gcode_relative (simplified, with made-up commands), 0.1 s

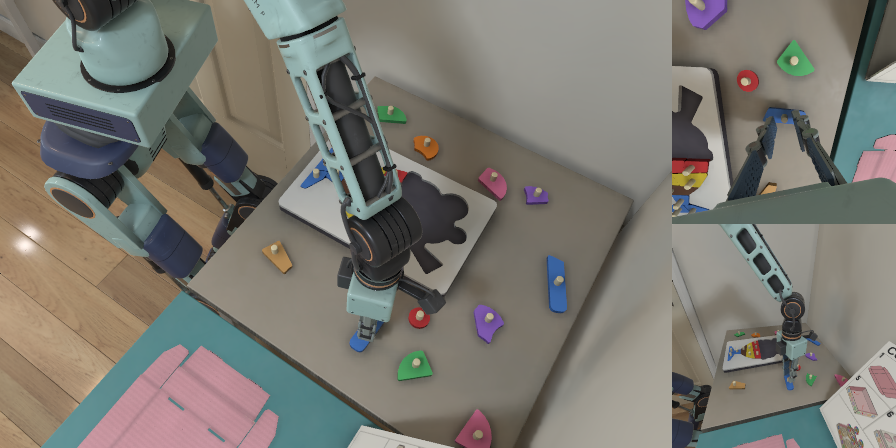R 511 -227 797, 0 0 -100, 5 -100 0, 30. Base. Camera 563 -558 1634, -16 49 -86, 95 31 0

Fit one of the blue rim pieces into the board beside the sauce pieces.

G91 G1 X-0.1 Y0.0 Z-1.6
